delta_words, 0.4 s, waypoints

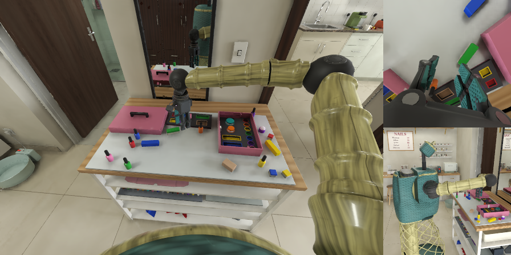R -46 508 586, 1 100 -1, -51 1 86, 48. Base. Head -7 43. Camera 618, 0 68 73, 100 0 0

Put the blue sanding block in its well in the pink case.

R left 151 down 14 near 54 cw 24 B500500500 E500500
